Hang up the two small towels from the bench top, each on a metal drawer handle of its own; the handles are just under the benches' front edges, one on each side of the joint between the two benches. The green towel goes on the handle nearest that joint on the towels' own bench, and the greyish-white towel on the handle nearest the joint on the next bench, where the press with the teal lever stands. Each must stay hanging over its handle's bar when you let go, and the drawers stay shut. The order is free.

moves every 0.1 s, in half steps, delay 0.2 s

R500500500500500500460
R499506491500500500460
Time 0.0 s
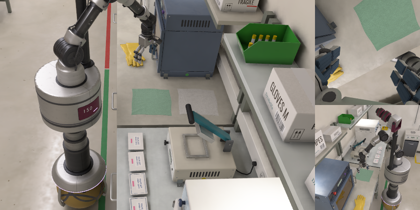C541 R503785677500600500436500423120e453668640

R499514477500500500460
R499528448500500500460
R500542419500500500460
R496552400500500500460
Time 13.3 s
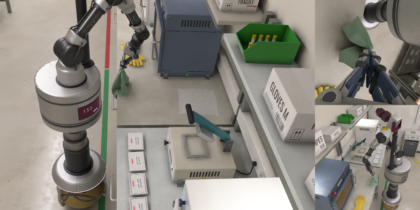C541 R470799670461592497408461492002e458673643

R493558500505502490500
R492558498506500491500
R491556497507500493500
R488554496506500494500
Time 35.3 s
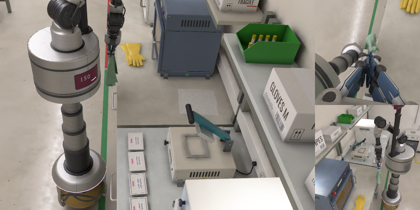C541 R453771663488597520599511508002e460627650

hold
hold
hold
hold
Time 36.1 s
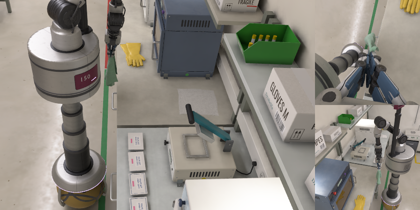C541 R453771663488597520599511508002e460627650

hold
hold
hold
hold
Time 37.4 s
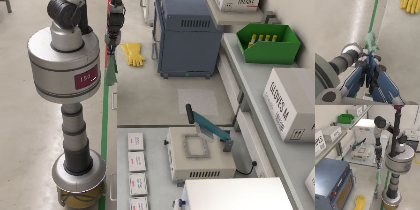C541 R453771663488597520599511508002e460627650

R488532493
R488542493
R493548493
R497550495
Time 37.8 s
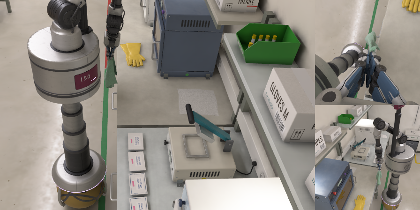C541 R452775662488597520599511508002e462630652

R503550498
R504550499
R508550502
R507548500
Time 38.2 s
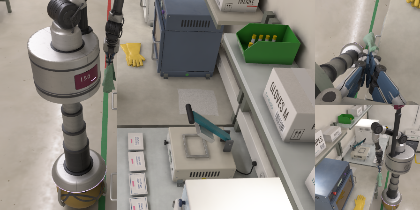C541 R451785662488597520599511508002e467640656

R507540500
R506528501
R503516501
hold
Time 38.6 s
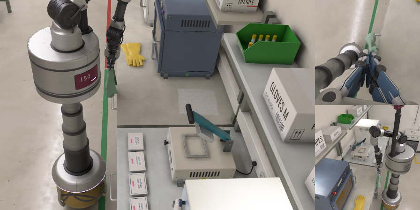C541 R453794662488597520599511508002e471650658

hold
hold
hold
hold
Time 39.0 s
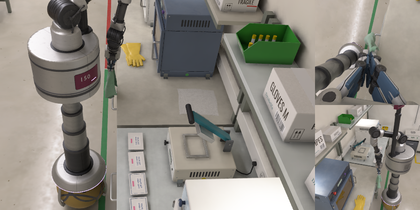C541 R453795662488597520599511508002e472652658

hold
hold
hold
hold
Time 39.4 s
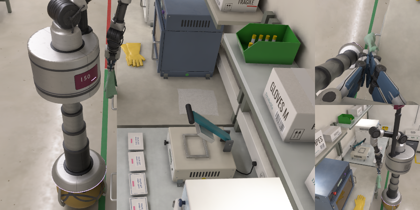C541 R453795662488597520599511508002e472652658

hold
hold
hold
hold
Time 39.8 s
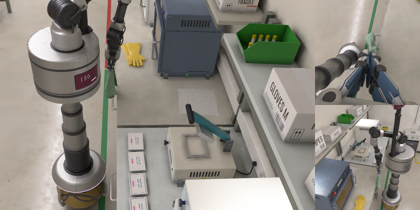C541 R453795662488597520599511508002e472652658

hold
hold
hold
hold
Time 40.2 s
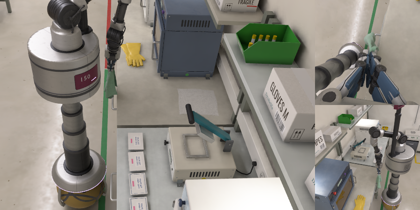C541 R453795662488597520599511508002e472652658

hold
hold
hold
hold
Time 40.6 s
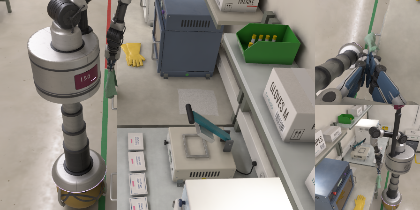C541 R453795662488597520599511508002e472652658

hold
R504500499498506501500
R510500501496514501500
R517500501494526502500
R522500500492532503500
R526498500491536501500
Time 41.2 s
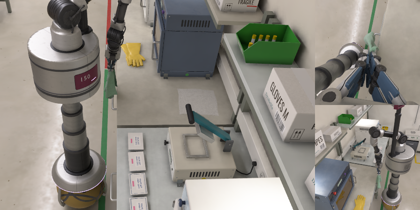C541 R454795662488597519599511504002e472651658

R526502500491536501500
R519514500494528502500
R512528500496518501500
R507538500
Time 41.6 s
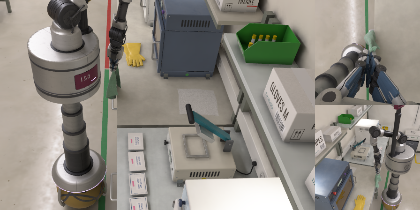C541 R458795662491598517598512482002e472650658

R504542499
R503542501
R503542501
R504540499
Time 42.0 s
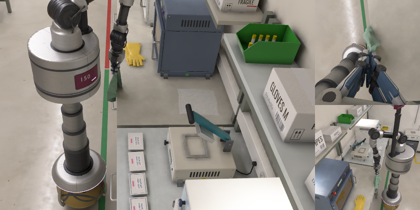C541 R460801662492599515596512474002e474657659

R503540501
R503534501
R502528499
R502514499
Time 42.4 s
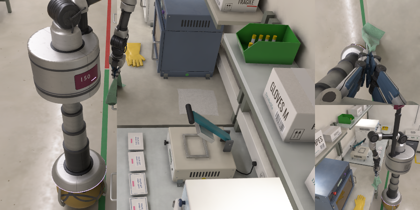C541 R461809662492599515596512474002e476665660

hold
hold
hold
hold
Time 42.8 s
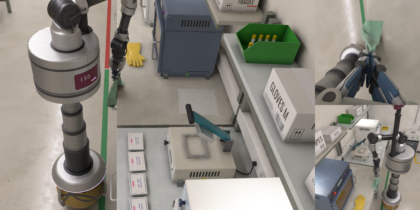C541 R461813662492599515596512474002e476668660

hold
R499510503501498502500
R501520504501496502500
R500534507502492503500
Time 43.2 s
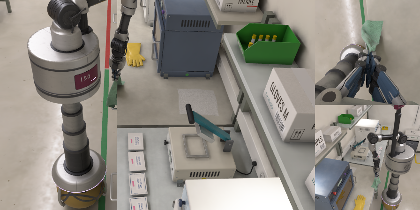C541 R461813662492599515596512474002e476668660

R501540509502490503500
R499546510504488502500
R498546511504488502500
R494544509505488504500
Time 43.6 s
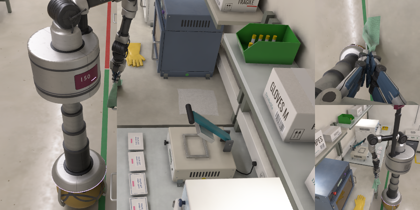C541 R461818663490598516597514479002e477674660

R490542507506488506500
R489540505506488506500
R488540503505486504500
R486540504505488504500
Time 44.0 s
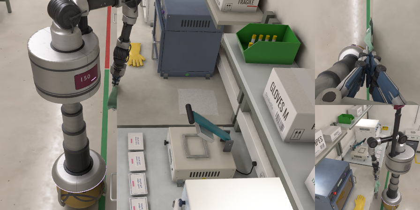C541 R460827665486597518598517487002e478683660

R485540503505488504500
R487540502504490502500
R487540502503488501500
R486540500503490501500
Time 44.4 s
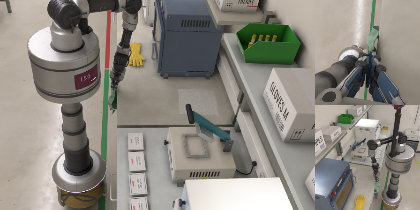C541 R457834665482596520598520495002e478691660

R486540500503488501500
R487540499503490501500
R488540500504490499500
R488534500503492501500
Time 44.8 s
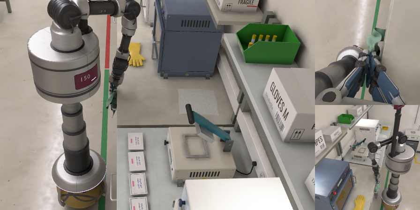C541 R454842665479596520598520503002e477699660

R490528499503492501500
R496514501
R497506499
hold
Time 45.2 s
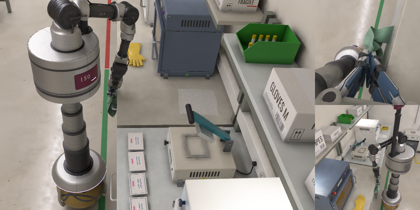C541 R452849666478595521597521509002e475706659

hold
hold
hold
hold
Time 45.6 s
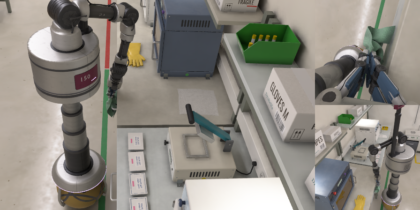C541 R452850666478595521597521510002e475707659

hold
hold
hold
hold
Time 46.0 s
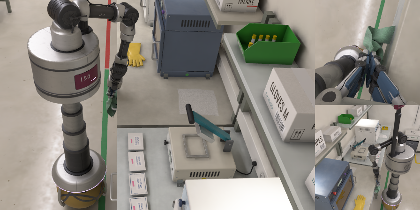C541 R452850666478595521597521510002e475707659

R493500500503500501500
R484502498
R469504496507502500500
R462506496510502501500
R456512495512502500500
R462516496512500500500
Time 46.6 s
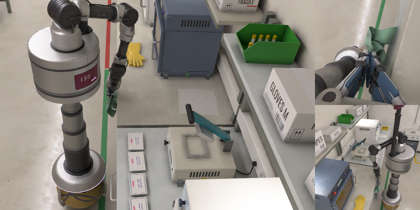C541 R450850665478595523597521510002e474708659

R467518498509500499500
R478514500506500498500
R488508500
hold
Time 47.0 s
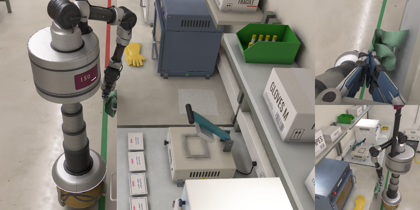C541 R442853665478593530598519511002e472714659

hold
hold
hold
R499508498e503508498
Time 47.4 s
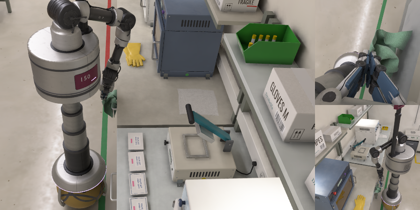C541 R441854665479593531598519511002e471715659

R499524498e503524498
R499542498e501544497
R500556500e498554497
R501556502e498556497
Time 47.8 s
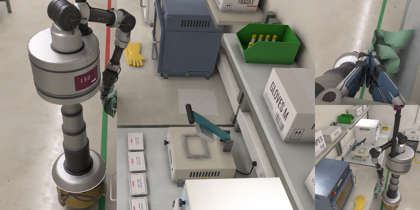C541 R440857665479593531598519511002e471717659

R500552500e499552498
R501546502e502546499
R500538500e503540501
R501524502e504526502
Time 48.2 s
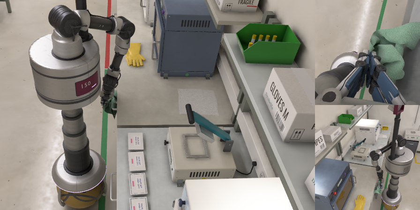C541 R440867665479593531598519511002e471727659

R500508500
hold
hold
hold
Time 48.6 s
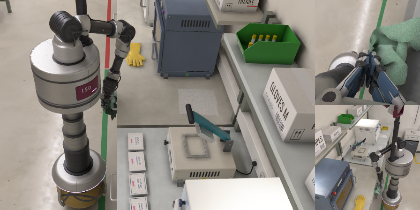C541 R441871665479593531598519511002e471732659

hold
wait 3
R500498500
R502490499
R504476499
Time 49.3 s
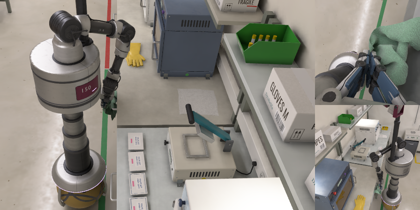C541 R441871665479593531598519511002e471732659

R509452499
R515432497497500499500
R519422497496502501500
R523420495491504501500
